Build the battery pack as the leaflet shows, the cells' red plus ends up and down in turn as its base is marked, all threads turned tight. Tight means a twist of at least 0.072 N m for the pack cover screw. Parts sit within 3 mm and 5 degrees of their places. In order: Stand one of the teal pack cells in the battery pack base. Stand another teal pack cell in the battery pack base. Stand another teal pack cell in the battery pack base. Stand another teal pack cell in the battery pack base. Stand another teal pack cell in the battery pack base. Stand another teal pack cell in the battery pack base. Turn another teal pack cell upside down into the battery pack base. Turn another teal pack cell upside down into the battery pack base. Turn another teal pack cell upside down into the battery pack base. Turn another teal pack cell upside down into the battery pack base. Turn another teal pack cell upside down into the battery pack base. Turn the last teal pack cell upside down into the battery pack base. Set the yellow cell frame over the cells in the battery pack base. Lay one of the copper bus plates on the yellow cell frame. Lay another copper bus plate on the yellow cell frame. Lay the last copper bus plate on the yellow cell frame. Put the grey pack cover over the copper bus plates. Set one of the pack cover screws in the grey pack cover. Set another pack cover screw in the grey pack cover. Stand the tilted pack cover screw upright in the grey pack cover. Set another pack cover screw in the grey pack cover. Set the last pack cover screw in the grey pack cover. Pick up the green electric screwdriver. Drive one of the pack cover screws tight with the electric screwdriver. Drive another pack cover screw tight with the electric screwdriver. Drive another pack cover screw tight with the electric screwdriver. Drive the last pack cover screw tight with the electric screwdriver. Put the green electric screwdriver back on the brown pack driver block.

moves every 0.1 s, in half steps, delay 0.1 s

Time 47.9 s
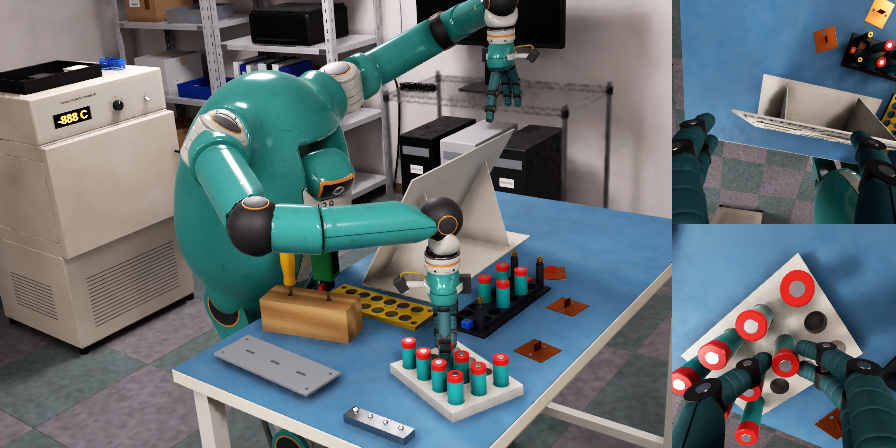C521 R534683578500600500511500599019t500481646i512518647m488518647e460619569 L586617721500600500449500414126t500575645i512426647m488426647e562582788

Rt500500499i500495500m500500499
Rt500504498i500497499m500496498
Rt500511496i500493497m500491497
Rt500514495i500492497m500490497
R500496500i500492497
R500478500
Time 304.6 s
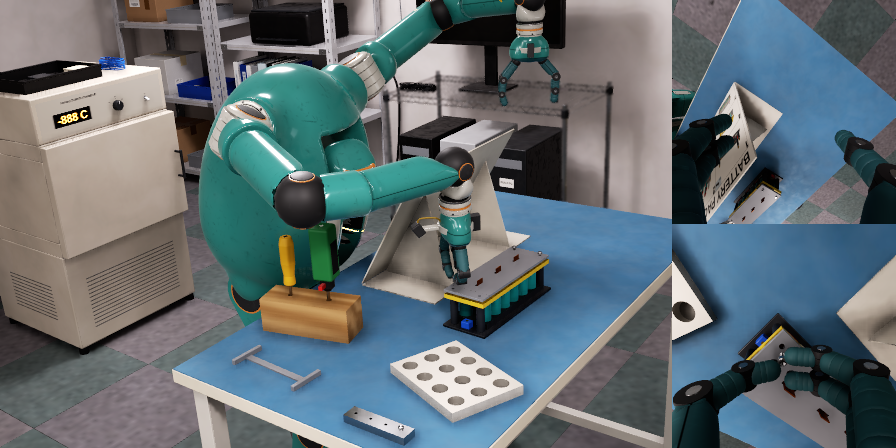C521 R546675626501599511486489598002t500489629i512509631m488508630e479615586 L607620752499600500599501487100t500559645i512442647m488442647e564573812

R499516502
R500514500
R500512500
R500510500
R500508500
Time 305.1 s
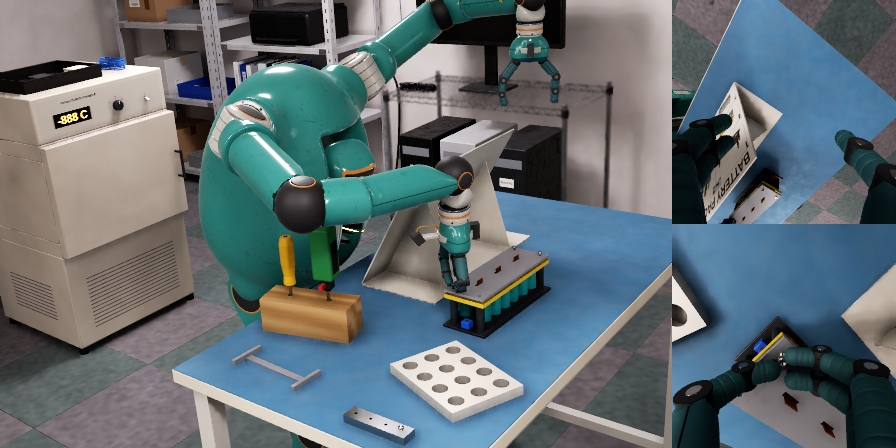C521 R545679626501599511486489598002t500489629i512509631m488508630e478618586 L607620752499600500599501487100t500559645i512442647m488442647e564573812

hold
hold
R500498500
R500494500
hold
hold
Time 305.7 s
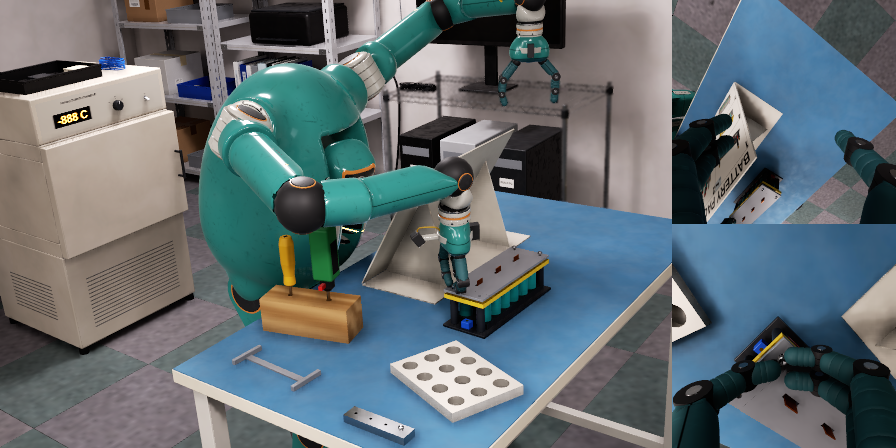C521 R545679626501599511486489598002t500489629i512509631m488508630e478618586 L607620752498600500599501487100t500559645i512442647m488442647e564573812

Rm500499500
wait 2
Ri500499500m500501500
Rt500499500i500501500
Rt500497500i500503500m500503500
Rt500496500i500504500m500504500
Rt500495500i500506500m500506500
Rt500498500
Rt500499500
